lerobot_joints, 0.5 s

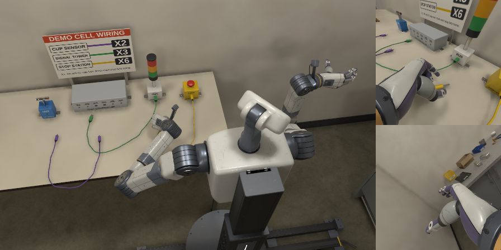R joints 43 11 9 143 -64 -100 77, 377 -483 501, 76 -64 -14, -64 -77 4, 96, tips 15 -12 123, 21 106 124, 4 106 125, -13 107 122, -28 104 102. L joints 9 46 -33 121 -6 -75 124, 535 267 74, 58 -33 -74, -49 -87 0, 26, tips 15 -19 124, 15 -74 125, 7 -44 74, -10 -40 66, -22 -39 60. Torso joints 678. Base. Camera -635 341 1647, 57 -10 -81, -15 -99 1
{"right_j1.pos": 43.4, "right_j2.pos": 10.7, "right_j3.pos": 8.9, "right_j4.pos": 143.0, "right_j5.pos": -64.2, "right_j6.pos": -99.9, "right_j7.pos": 77.4, "right_grip.pos": 100, "right_thumb_x.pos": 14.9, "right_thumb_y.pos": -12.0, "right_thumb_z.pos": 123.1, "right_index_x.pos": 21.1, "right_index_y.pos": 105.7, "right_index_z.pos": 124.2, "right_middle_x.pos": 3.9, "right_middle_y.pos": 106.2, "right_middle_z.pos": 125.3, "right_ring_x.pos": -12.5, "right_ring_y.pos": 106.7, "right_ring_z.pos": 121.6, "right_little_x.pos": -28.1, "right_little_y.pos": 104.4, "right_little_z.pos": 102.2, "left_j1.pos": 9.1, "left_j2.pos": 45.6, "left_j3.pos": -33.4, "left_j4.pos": 121.3, "left_j5.pos": -5.5, "left_j6.pos": -74.7, "left_j7.pos": 123.6, "left_grip.pos": 27, "left_thumb_x.pos": 14.8, "left_thumb_y.pos": -18.6, "left_thumb_z.pos": 124.4, "left_index_x.pos": 14.9, "left_index_y.pos": -74.4, "left_index_z.pos": 125.0, "left_middle_x.pos": 6.6, "left_middle_y.pos": -43.8, "left_middle_z.pos": 73.9, "left_ring_x.pos": -10.0, "left_ring_y.pos": -40.4, "left_ring_z.pos": 65.9, "left_little_x.pos": -21.5, "left_little_y.pos": -39.1, "left_little_z.pos": 59.6, "t1.pos": 678.5, "forward.pos": 0.0, "left.pos": 0.0, "turn_left.pos": 0.0}

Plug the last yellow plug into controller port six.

{"right_j1.pos": 43.3, "right_j2.pos": 10.6, "right_j3.pos": 8.9, "right_j4.pos": 143.0, "right_j5.pos": -64.3, "right_j6.pos": -99.8, "right_j7.pos": 77.5, "right_grip.pos": 100, "right_thumb_x.pos": 14.9, "right_thumb_y.pos": -11.9, "right_thumb_z.pos": 123.1, "right_index_x.pos": 21.1, "right_index_y.pos": 105.6, "right_index_z.pos": 124.3, "right_middle_x.pos": 3.9, "right_middle_y.pos": 106.2, "right_middle_z.pos": 125.3, "right_ring_x.pos": -12.6, "right_ring_y.pos": 106.7, "right_ring_z.pos": 121.6, "right_little_x.pos": -28.1, "right_little_y.pos": 104.3, "right_little_z.pos": 102.2, "left_j1.pos": 6.4, "left_j2.pos": 48.5, "left_j3.pos": -34.7, "left_j4.pos": 122.3, "left_j5.pos": -6.4, "left_j6.pos": -70.7, "left_j7.pos": 125.5, "left_grip.pos": 26, "left_thumb_x.pos": 14.7, "left_thumb_y.pos": -18.7, "left_thumb_z.pos": 124.4, "left_index_x.pos": 14.9, "left_index_y.pos": -74.3, "left_index_z.pos": 125.9, "left_middle_x.pos": 6.6, "left_middle_y.pos": -43.9, "left_middle_z.pos": 74.1, "left_ring_x.pos": -10.0, "left_ring_y.pos": -40.1, "left_ring_z.pos": 65.4, "left_little_x.pos": -21.4, "left_little_y.pos": -38.8, "left_little_z.pos": 59.7, "t1.pos": 679.2, "forward.pos": 0.0, "left.pos": 0.0, "turn_left.pos": 0.0}
